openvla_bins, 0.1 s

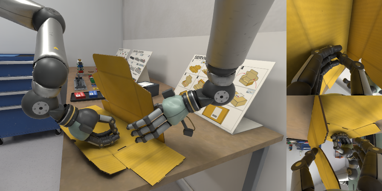R -5 80 486, -84 39 37, -22 37 -90, 98, tips 0 -55 146, 23 61 147, 0 61 147, -23 61 147. L -102 135 522, 64 49 58, 55 -83 9, 0, tips 0 12 145, 23 10 139, 0 2 144, -23 10 139. Base. Camera 310, 3 -95 -31

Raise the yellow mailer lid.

129 123 131 118 134 146 209 128 127 128 128 128 128 128 128 128 128 128 128 128 128 128 128 128 128 1 128 133 132 128 125 129 128 125 129 128 126 129 128 128 128
